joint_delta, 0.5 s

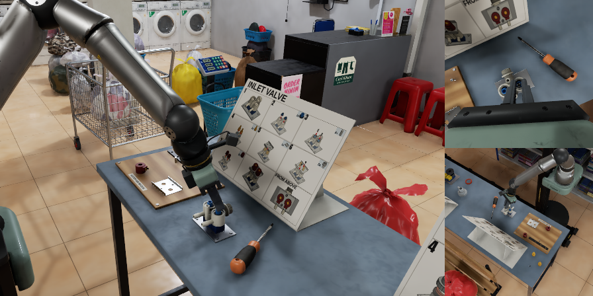R joints 78 36 -47 112 59 31 127, -182 -509 73, -13 -36 -93, -94 34 0, 11. Torso joints 514. Base. Camera -825 -73 582, 74 -51 -43, -56 -83 3

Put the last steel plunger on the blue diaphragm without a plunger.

R411471449500441522576500 B500500500
